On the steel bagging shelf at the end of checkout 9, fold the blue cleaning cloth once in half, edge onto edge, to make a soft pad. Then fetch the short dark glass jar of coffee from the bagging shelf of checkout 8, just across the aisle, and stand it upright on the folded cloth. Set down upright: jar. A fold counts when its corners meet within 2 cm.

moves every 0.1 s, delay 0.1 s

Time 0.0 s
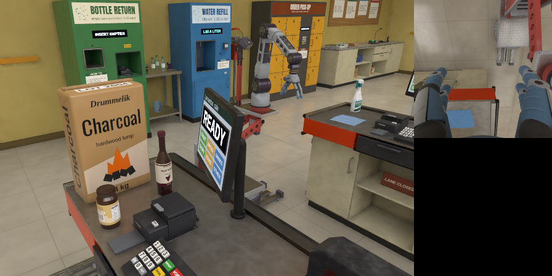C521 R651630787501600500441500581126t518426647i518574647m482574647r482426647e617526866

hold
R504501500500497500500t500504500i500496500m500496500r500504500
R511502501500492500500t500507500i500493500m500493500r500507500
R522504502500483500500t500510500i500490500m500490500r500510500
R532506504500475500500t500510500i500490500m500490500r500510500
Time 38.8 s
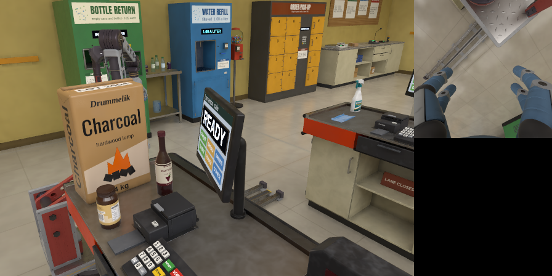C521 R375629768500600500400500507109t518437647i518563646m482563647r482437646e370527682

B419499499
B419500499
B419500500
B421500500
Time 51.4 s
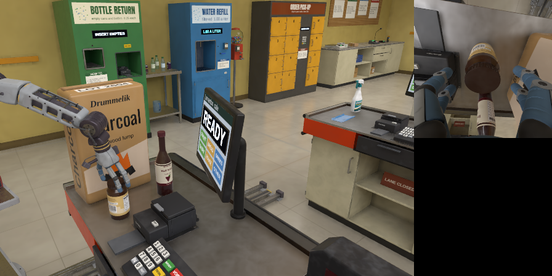C521 R410648518515598515429500570109t518437647i518563646m482563647r482437646e311555513

R500517499t500508500i500493500m500493500r500508500
R500527500t500510500i500490500m500490500r500511500
R500529501t500509500i500489500m500489500r500511500
R500528500t500507500i500488500m500489500r500511500
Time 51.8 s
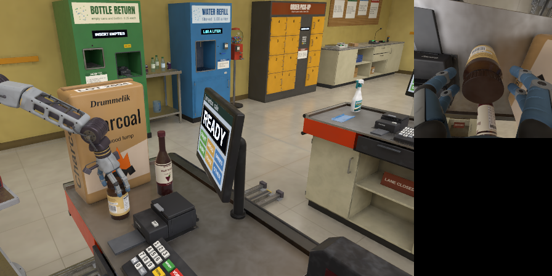C521 R410655518515598515429500570093t518446647i518555646m482555647r482446646e313556513

R500522500t500505500i500488500m500488500r500511500
R500513500t500505500i500488500m500488500r500512500
R500505500t500506500i500488500m500488500r500512500
Rt500507500i500495500m500499500r500500501
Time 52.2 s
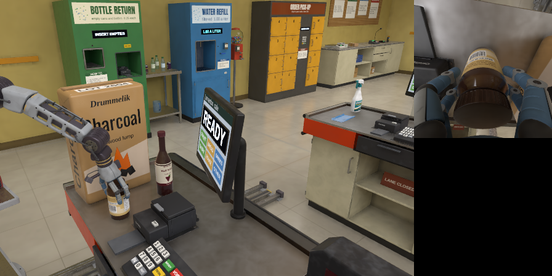C521 R410663518515598515429500570073t518453647i518542646m482543647r482457646e316559513

Rt500508500i500501500m500501500r500499500
Rt500509500
Rt500504499i500491499m500490499r500509499
Rt500512498i500474496m500475496r500523497
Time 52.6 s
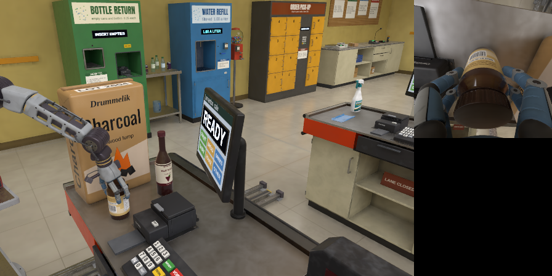C521 R410663518515598515429500570067t518459647i518542646m482544647r482457646e316559513

Rt500521495i500461489m500461490r500535492
Rt500524495i500462489m500461490r500537491
Rm500463490
Rr500538490
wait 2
R499492499
R497483497
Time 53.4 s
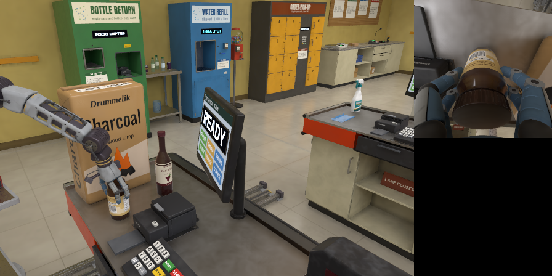C521 R410663518515598515429500570063t519459646i518538646m482540646r482458646e316559513

R492471493500501500500
R486464487500502500500
R473467479500504500500
R461475473500506500500
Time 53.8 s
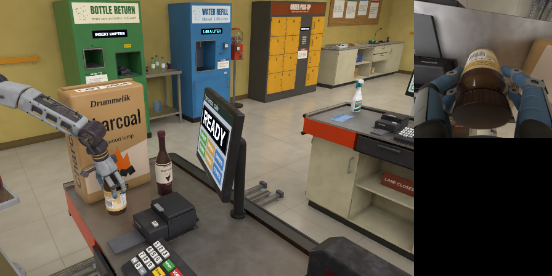C521 R407654516514598515430500571063t519459646i518538646m482540646r482458646e311554512

R451485473500507500500
R447489477501508499500
R443491485501509499500
R442490493500510500500
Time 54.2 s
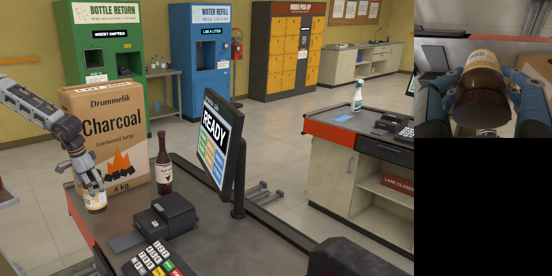C521 R386647504517598514438500579063t519459646i518538646m482540646r482458646e290539509

R442488502500511500500
R444486509500511500500
R445484516500511500500
R446484520500510500500
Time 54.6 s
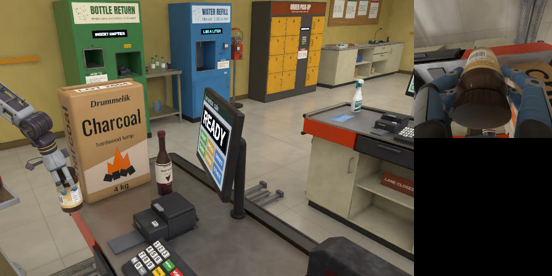C521 R363642505520597511451500587063t519459646i518538646m482540646r482458646e269530513

R447483523500510500500
R448484525500510501500
R449485527500510501500
R449486527500510501500
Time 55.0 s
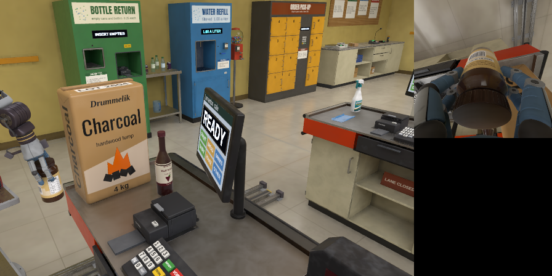C521 R342636515521597508464501593063t519459646i518538646m482540646r482458646e245526517

R449487527500509501500
R449489525500509502500
R452490524501508502500
R456490521501506501500
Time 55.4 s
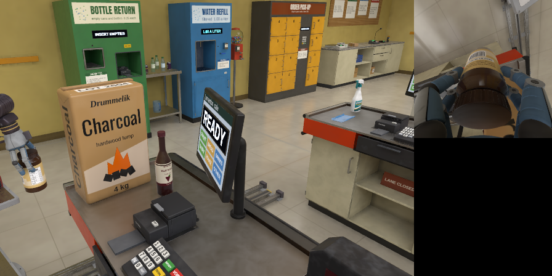C521 R322632525521598505476501597063t519459646i518538646m482540646r482458646e222527517

R467491517500504500500
R477493511
R489496506
R495497502501500501500
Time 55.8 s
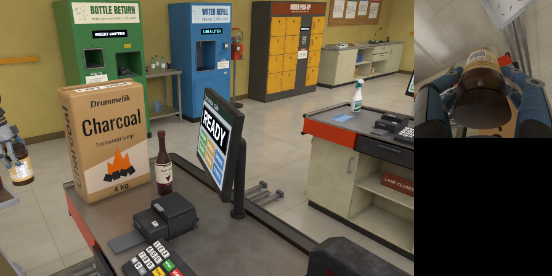C521 R310630531521598503481501598063t519459646i518538646m482540646r482458646e212529513

hold
hold
hold
R501499500 B501500501
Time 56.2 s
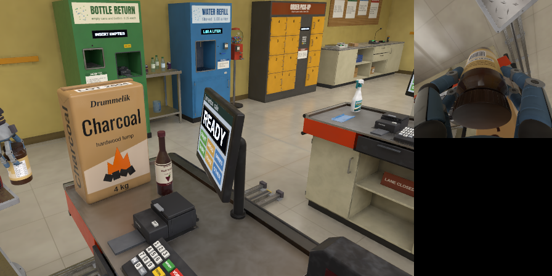C521 R309629531520598504481500598063t519459646i518538646m482540646r482458646e211529513

B501500507
B500501515
B500502525
B501503534
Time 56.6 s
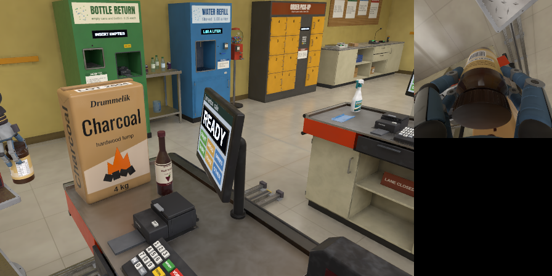C521 R310629536520598505478500597063t519459646i518538646m482540646r482458646e213529514

B501504542
B501504550
B501504557
B502505564
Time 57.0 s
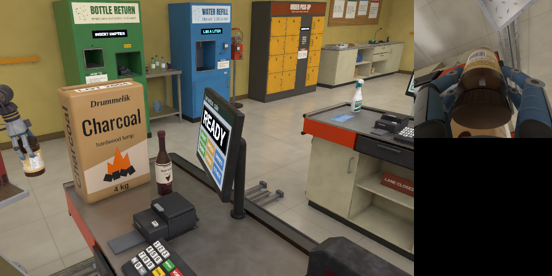C521 R314629551519598507467500594063t519459646i518538646m482540646r482458646e219529518

B502506570
Ri501464489m501464490r501538490 B503506575
Ri501464489m501464490r501538490 B503506580
Ri501464489m501464490r501538490 B504507584
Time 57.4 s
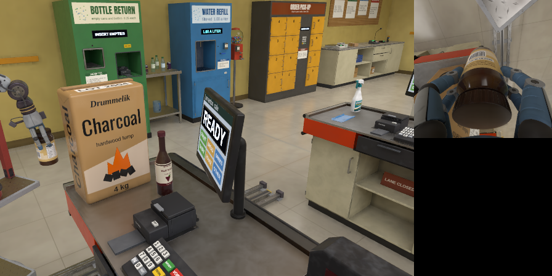C521 R316629577518598511449500586063t519459646i518538646m482540646r482458646e229529526

Ri501464489m501464490r501538490 B505507587
Ri501464489m501464490r501538490 B506507589
Ri501464489m501464490r501538490 B505506590
Ri501464489m501464490r501538490 B506506590
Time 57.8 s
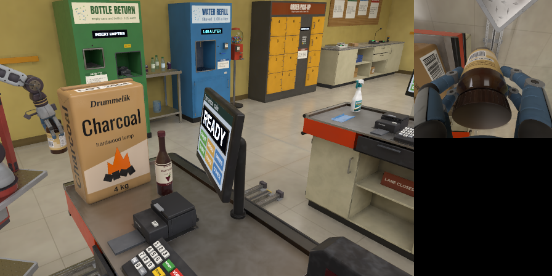C521 R313629610515598515430500571063t519459646i518538646m482540646r482458646e240529539

Ri501464489m501464490r501538490 B506506589
Ri501464489m501464490r501538490 B507506588
Ri501464489m501464490r501538490 B507504586
Ri502464489m502464490r502538490 B506503582
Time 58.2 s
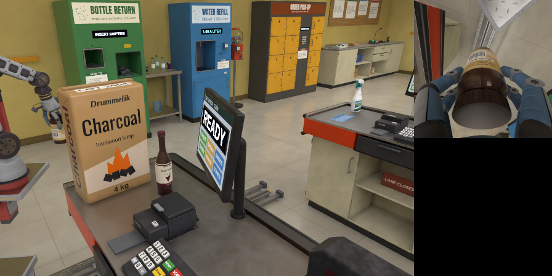C521 R302629640510598518414500552063t519459646i518538646m482540646r482458646e249529554

Ri502464489m502464490r502538490 B506504578
Ri502464489m502464490r502538490 B506503573
Ri502464489m502464490r502538490 B506502568
R500498499i502464489m502464490r502538490 B505502561
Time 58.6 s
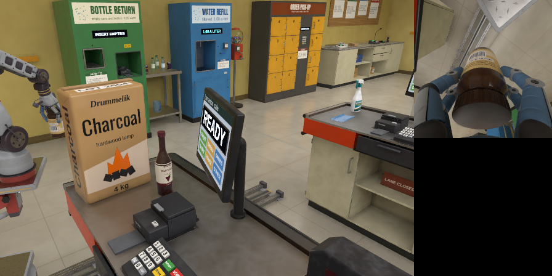C521 R287629663506598520405500532063t519459646i518538646m482540646r482458646e254529568

Ri502464489m502464490r502538490 B504501554
Ri502464489m502464490r502538490 B504501547
Ri502464489m502464490r502538490 B503501539
Rt499524495i502464489m502464490r502538490 B502501530
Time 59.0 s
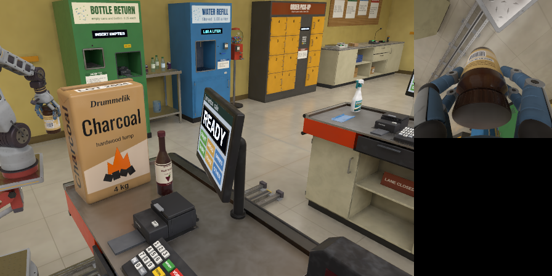C521 R272629678503598520401500517063t519459646i518538646m482540646r482458646e255529580

Ri502464489m502464490r502538490 B501500521
Ri502464489m502464490r502538490 B501500513
Ri502464489m502464490r502538490
Ri502464489m502464490r502538490 B503500501
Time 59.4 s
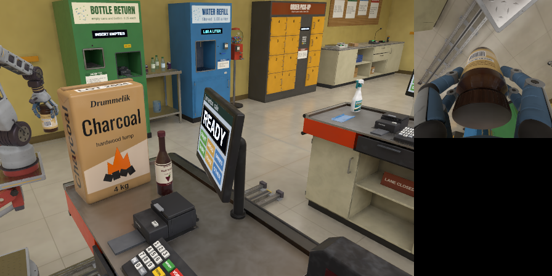C521 R268629681502598521401500512063t519459646i518538646m482540646r482458646e255529582

Ri502464489m502464490r502538490 B507500499
Ri502464489m502464490r502538490 B513501499
Ri502464489m502464490r502538490 B518502500
Ri502464489m502464490r502538490 B523503500
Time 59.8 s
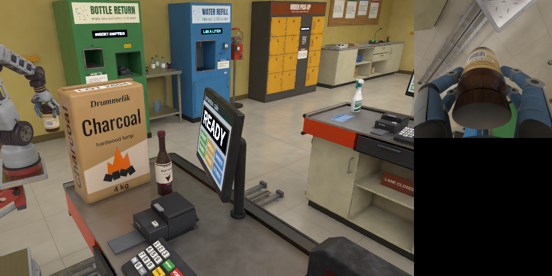C521 R272629683502598521401500513063t519459646i518538646m482540646r482458646e259529585

Ri502464489m502464490r502538490 B527503500
Ri502464489m502464490r502538490 B531503500
Ri502464489m502464490r502538490 B536503500
Ri502464489m502464490r502538490 B540504500
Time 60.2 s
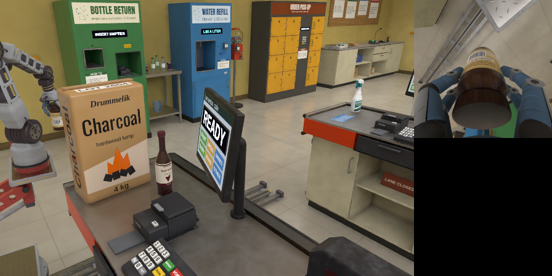C521 R280629689502598521401500513063t519459646i518538646m482540646r482458646e265529590

Ri502464489m502464490r502538490 B544505500
Ri502464489m502464490r502538490 B548505500
Ri502464489m502464490r502538490 B552505500
Ri502464489m502464490r502538490 B556505500
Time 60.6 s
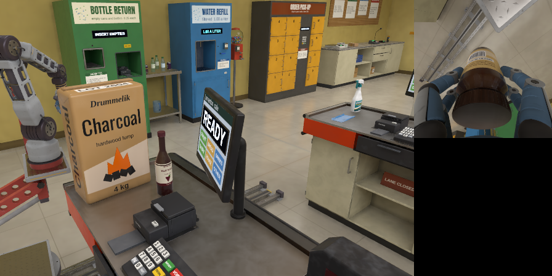C521 R295629700502598521401500513063t519459646i518538646m482540646r482458646e279529600

Ri502464489m502464490r502538490 B559506500
Ri502464489m502464490r502538490 B562506500
Ri502464489m502464490r502538490 B565507500
Ri502464489m502464490r502538490 B568507499
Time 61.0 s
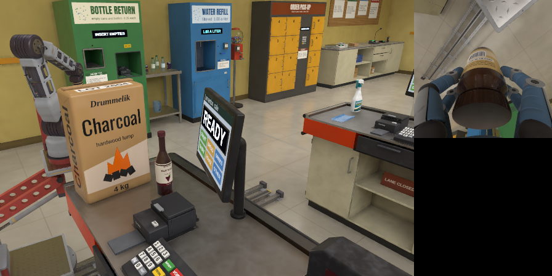C521 R314629714502598521401500513063t519459646i518538646m482540646r482458646e298529614

Ri502464489m502464490r502538490 B571507499
Ri502464489m502464490r502538490 B573507499
Ri502464489m502464490r502538490 B575508500
Ri502464489m502464490r502538490 B577508500
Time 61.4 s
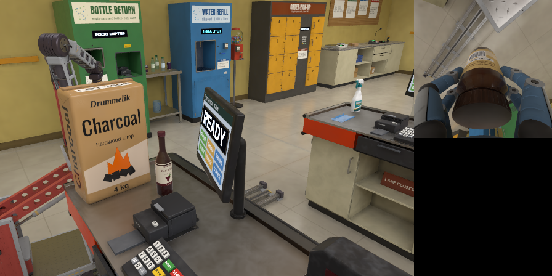C521 R340629733502598521401500513063t519459646i518538646m482540646r482458646e327529635

Ri502464489m502464490r502538490 B579508500
Ri502464489m502464490r502538490 B580508500
Ri502464489m502464490r502538490 B580508500
Ri502464489m502464490r502538490 B581508500
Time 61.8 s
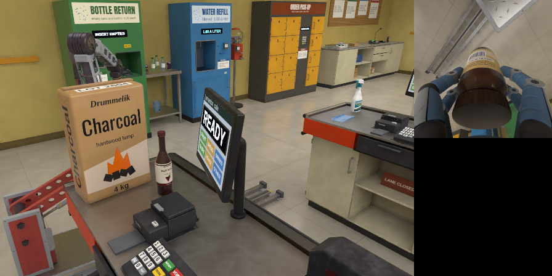C521 R366629752502598521401500513063t519459646i518538646m482540646r482458646e353529654

Ri502464489m502464490r502538490 B582508500
Ri502464489m502464490r502538490 B582508499
Ri502464489m502464490r502538490 B582509499
Ri502464489m502464490r502538490 B581509500
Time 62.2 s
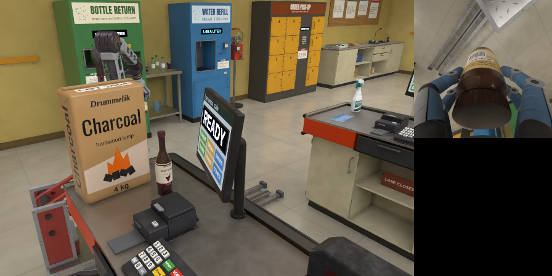C521 R393629772502598521401500513063t519459646i518538646m482540646r482458646e379529673

Ri502464489m502464490r502538490 B580508500
Ri502464489m502464490r502538490 B579508500
Ri502464489m502464490r502538490 B578508500
Ri502464489m502464490r502538490 B577508500
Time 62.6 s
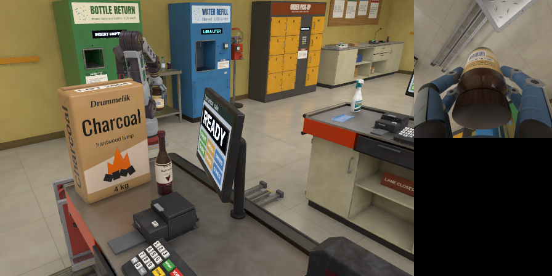C521 R419629791502598521401500513063t519459646i518538646m482540646r482458646e405529692

Ri502464489m502464490r502538490 B575508499
Ri502464489m502464490r502538490 B573508499
Ri502464489m502464490r502538490 B570507500
Ri502464489m502464490r502538490 B567507500
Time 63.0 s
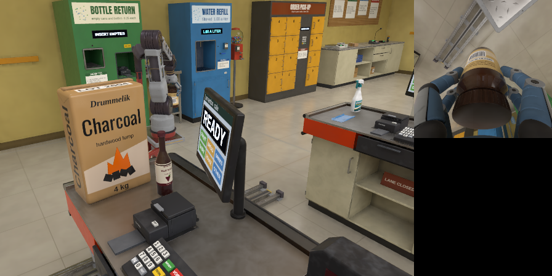C521 R443629808502598521401500513063t519459646i518538646m482540646r482458646e429529710

Ri502464489m502464490r502538490 B564507500
Ri502464489m502464490r502538490 B562506500
Ri502464489m502464490r502538490 B559506500
Ri502464489m502464490r502538490 B555506500
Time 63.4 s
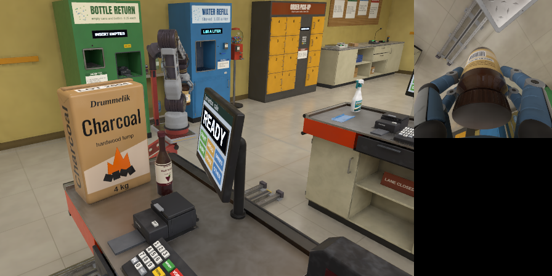C521 R463629823502598521401500513063t519459646i518538646m482540646r482458646e449529725

Ri502464489m502464490r502538490 B551505500
Ri502464489m502464490r502538490 B547505500
Ri502464489m502464490r502538490 B543505499
Ri502464489m502464490r502538490 B539504499
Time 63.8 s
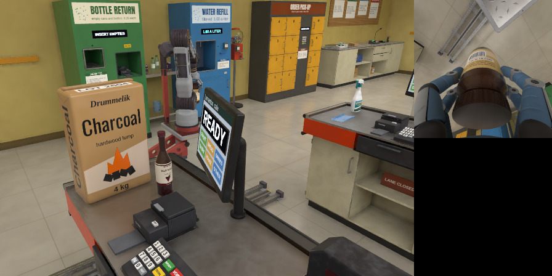C521 R479629835502598521401500513063t519459646i518538646m482540646r482458646e465529736

Ri502464489m502464490r502538490 B535503500
Ri502464489m502464490r502538490 B530503500
Ri502464489m503464490r503538490 B526503500
Ri502464489m503464490r503538490 B521502500
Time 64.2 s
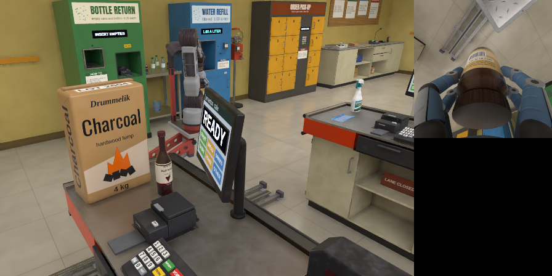C521 R489629842502598521401500513063t519459646i518538646m482540646r482458646e475529744

Ri503464489m503464490r503538490 B516502500
Ri503464489m503464490r503538490 B511501500
Ri503464489m503464490r503538490 B507501500
Ri503464489m503464490r503538490 B504500499
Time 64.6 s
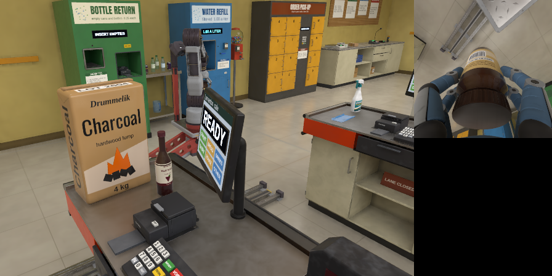C521 R494629845502598521401500513063t519459646i518538646m482540646r482458646e479529747

Ri503464489m503464490r503538490 B506501494
Ri503464489m503464490r503538490 B513501485
Ri503464489m503464490r503538490 B523503474
Ri503464489m503464490r503538490 B531504464
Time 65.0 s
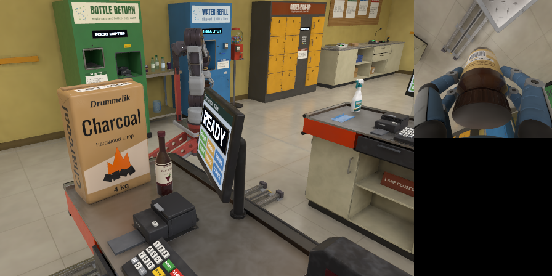C521 R501629845503598521401500517063t519459646i518538646m482540646r482458646e483529747

Ri503464489m503464490r503538490 B539506456
Ri503464489m503464490r503538490 B547508448
Ri503464489m503464490r503538490 B554511441
Ri503464489m503464490r503538490 B559514435
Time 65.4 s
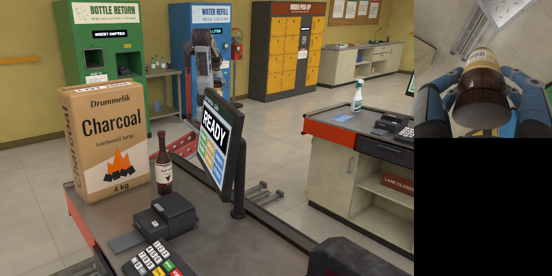C521 R529629845506598520405500530063t519459646i518538646m482540646r482458646e498529750

Ri503464489m503464490r503538490 B564518430
Ri503464489m503464490r503538490 B567523425
Ri503464489m503464490r503538490 B569528422
Ri503464489m503464490r503538490 B569532420
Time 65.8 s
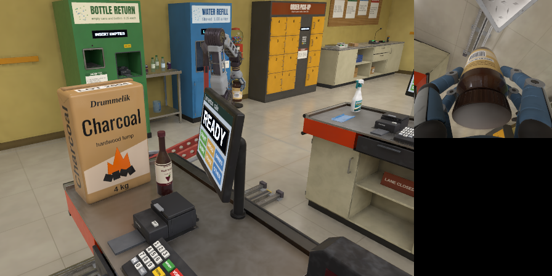C521 R568629841510598518413499549063t519459646i518538646m482540646r482458646e519529755

Ri503464489m503464490r503538490 B568535420
Ri503464489m503464490r503538490 B565539420
Ri503464489m503464490r503538490 B560542422
Ri503464489m503464490r503538490 B555543425
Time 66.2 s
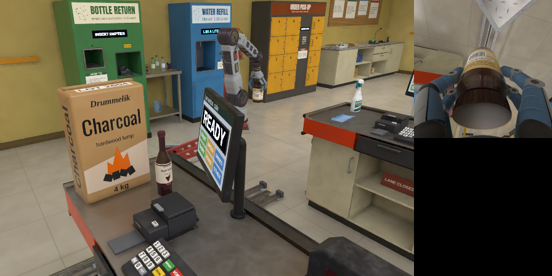C521 R606629835513598516426499567063t519459646i518538646m482540646r482458646e539529761

Ri503464489m503464490r503538490 B550542430
Ri503464489m503464490r503538490 B543540435
Ri503464489m503464490r503538490 B536538442
Ri503464489m503464490r503538490 B530534449
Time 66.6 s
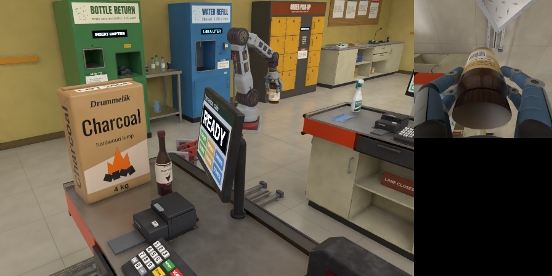C521 R633629826516598513440499580063t519459646i518538646m482540646r482458646e553529767

Ri503464489m503464490r503538490 B524530457
Ri503464489m503464490r503538490 B518524466
Ri503464489m503464490r503538490 B512517475
Ri503464489m503464490r503538490 B507510485
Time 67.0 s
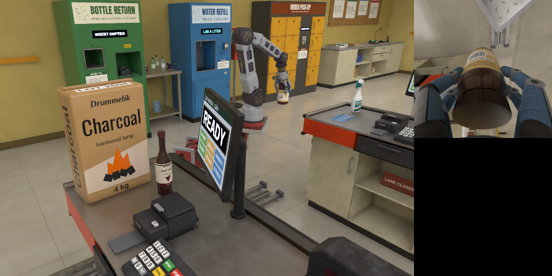C521 R646629821517598511448499585063t519459646i518538646m482540646r482458646e560529770

Ri503464489m503464490r503538490
Ri503464489m503464490r503538490
Ri503464489m503464490r503538490
Ri503464489m503464490r503538490
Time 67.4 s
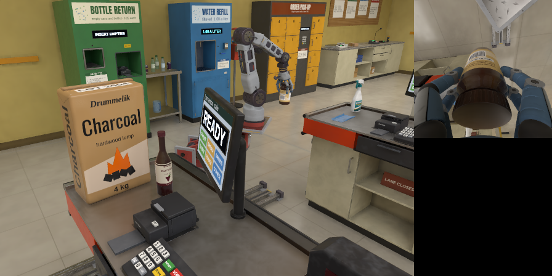C521 R646629820518598511449500586063t519459646i518538646m482540646r482458646e560529770

Ri503464489m503464490r503538490
Ri503464489m503464490r503538490
Ri503464489m503464490r503538490
Ri503464489m503464490r503538490
Ri503464489m503464490r503538490
Ri503464489m503464490r503538490
Ri503464489m503464490r503538490
R506499500500501500500i503464489m503464490r503538490
R514499501500502500500i503464489m503464490r503538490
R527499503500504500500i503464489m503464490r503538490
R539498504500506499500i503464489m503464490r503538490
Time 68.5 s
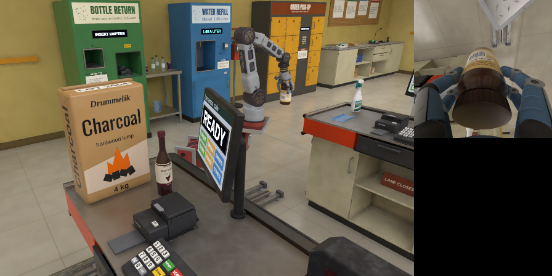C521 R649629820518598511450499587063t519459646i518538646m482540646r482458646e562528772

R550498504499507499500i503464489m503464490r503538490
R555498504499507500500i503464489m503464490r503538490
R558499504500506500500i503464489m503464490r503538490
R559499505500506499500i503464489m503464490r503538490
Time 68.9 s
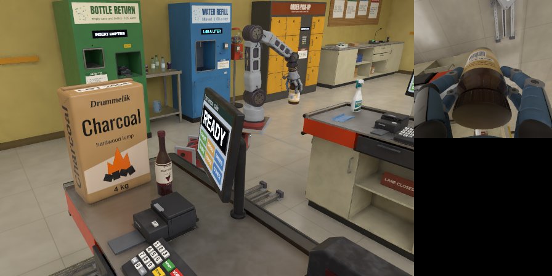C521 R667629822518598508458500591063t519459646i518538646m482540646r482458646e578526781

R559499505500505499500i503464489m503464490r503538490
R559499505500505499500i503464489m503464490r503538490
R559499504500504499500i503464489m503464490r503538490
R559499504500504499500i503464489m503464490r503538490
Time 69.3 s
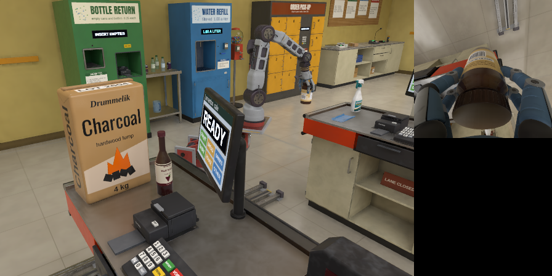C521 R691630824519598507464500593063t519459646i518538646m482540646r482458646e599527789

R559500505500503500500i503464489m503464490r503538490
R558500505500503499500i503464489m503464490r503538490
R558501505500503499500i503464489m503464490r503538490
R558501504500503499500i503464489m503464490r503538490
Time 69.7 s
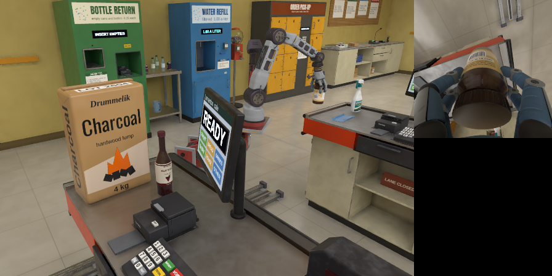C521 R717630826519598506469500595063t519459646i518538646m482540646r482458646e624534796

R559503504500503500500i503464489m503464490r503538490
R558504505500502499500i503464489m503464490r503538490
R558508505500502499500i503464489m503464490r503538490
R558510504500502499500i503464489m503464490r503538490
